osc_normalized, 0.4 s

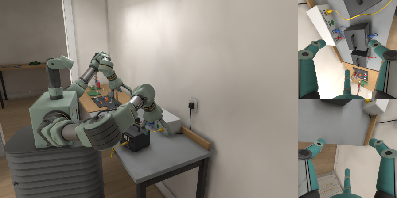R 520 -189 245, 39 36 -85, 91 -5 40, 120, tips 0 -69 147, 59 34 147, -59 34 147. L 382 202 293, 42 29 -86, -71 -49 -51, 120, tips 0 68 147, 59 -34 147, -59 -34 147. Base. Camera 271 -1055 685, 21 93 -31, 98 -22 1

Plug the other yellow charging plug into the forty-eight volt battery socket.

[-0.001, 0.003, 0.001, 0.000, 0.000, 0.000, -1.00, 0.000, -0.025, -0.001, 0.015, 0.014, 0.000, -0.016, 0.008, 0.001, 0.009, 0.511, 0.017, 0.009, -0.027, -0.330, -1.00, 0.000, 0.035, -0.005, 0.016, -0.007, 0.000, -0.015, -0.014, -0.005, 0.000, 0.000, 0.000]
